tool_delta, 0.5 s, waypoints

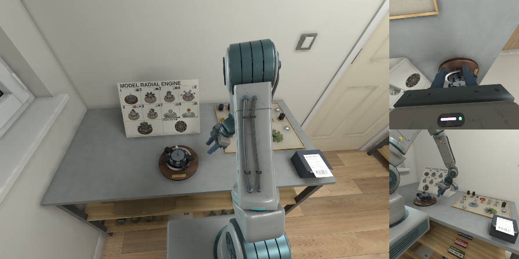R 71 671 492, -48 87 -3, 8 0 -100, 41. Base. Head -5 48. Camera 768, 0 74 67, 100 0 0

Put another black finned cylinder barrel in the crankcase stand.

R670416410489559456500 B500500500
